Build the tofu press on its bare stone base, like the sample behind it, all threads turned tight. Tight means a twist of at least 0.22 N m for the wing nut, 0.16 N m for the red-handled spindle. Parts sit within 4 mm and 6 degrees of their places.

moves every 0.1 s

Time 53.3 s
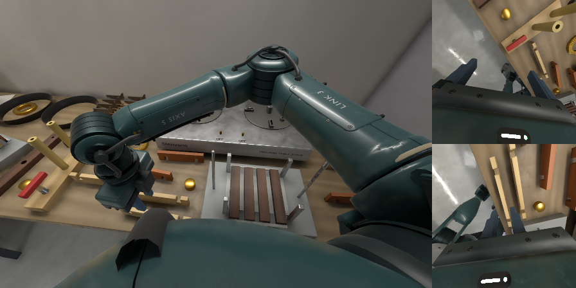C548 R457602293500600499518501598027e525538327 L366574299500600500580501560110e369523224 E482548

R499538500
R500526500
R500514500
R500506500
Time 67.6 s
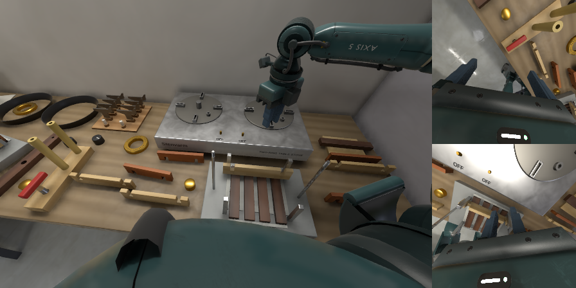C548 R537583345500600500581500559027e605524311 L366574299500600499580501560110e369524224 E482548

R451505478500487501500
R451506478500487500500
R450505479500487500500
R450505478500487500500e457492521
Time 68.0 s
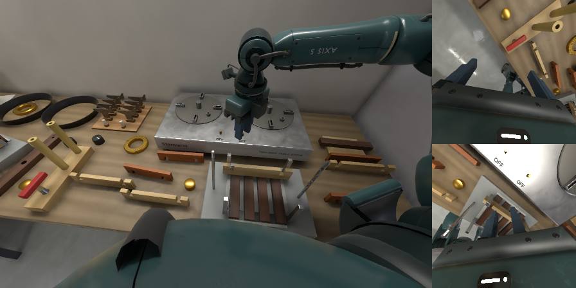C548 R516585335501600500568500573027e589521321 L366574299500600500580501560110e368524224 E482548

R451505478500488501500e455491517
R451505478500488501500
R451505479500487500500
R450505479500487500500
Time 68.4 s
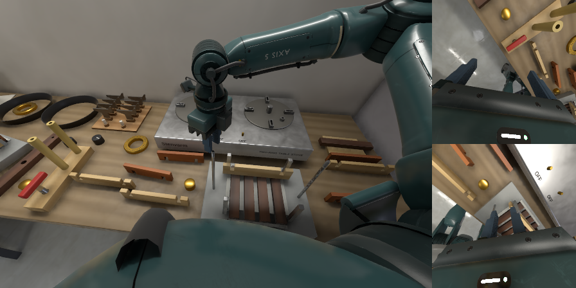C548 R495587325500600500553500585027e569518328 L366574299500600500580501560110e368523224 E482548

R451505478500488501500
R451505478500488501500
R451506478500487500500
R451508479500487500500
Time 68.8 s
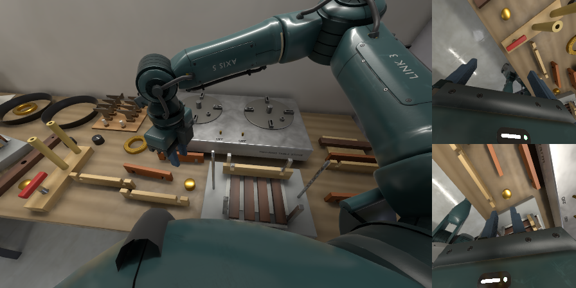C548 R473589316501600500537500593027e546520329 L366574299500600500580501560110e368523224 E482548

R453512480500487501500e451507493
R459523482500487501500
R467534485500488501500
R479540491500491500500
